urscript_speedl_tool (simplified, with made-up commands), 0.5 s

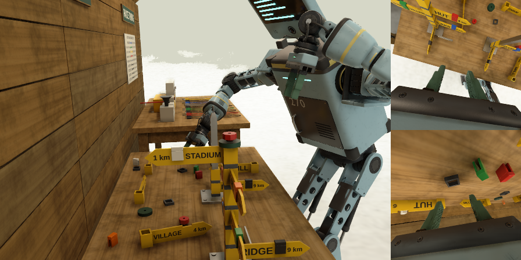R -67 533 1694, -56 69 -46, 62 -1 -78, 58. L 285 156 1082, -29 96 -3, -12 -1 99, 47. Base. Camera 610, -1 23 97, 100 4 0

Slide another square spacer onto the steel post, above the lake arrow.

right: speedl(in_tool([0.020, -0.001, 0.042, 0.01, 0.00, -0.01]), a=5)
right: rq_move(139)
left: speedl(in_tool([0.000, 0.000, 0.000, 0.00, 0.00, 0.00]), a=5)
left: rq_move(147)
set_base([0.000, 0.000, 0.000])
